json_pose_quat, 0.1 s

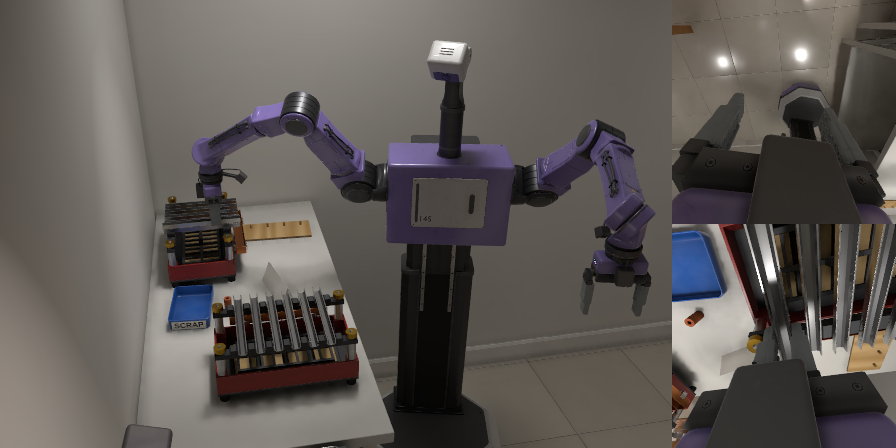R 64 -666 1063, -1 1 -100, -97 -26 0, 19. L 601 301 1162, 0 0 -100, 0 -100 0, 94. Base. Camera 1822 -165 1975, -88 -7 -46, -8 100 -1
{"right": {"position": [0.064, -0.666, 1.063], "rotation": [0.002, -0.794, 0.608, 0.005], "gripper": 0.019}, "left": {"position": [0.601, 0.301, 1.162], "rotation": [0.000, -1.000, 0.000, 0.000], "gripper": 0.094}, "base": [0.000, 0.000, 0.000]}

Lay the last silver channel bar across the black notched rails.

{"right": {"position": [0.064, -0.666, 1.060], "rotation": [0.000, -0.794, 0.608, 0.004], "gripper": 0.000}}
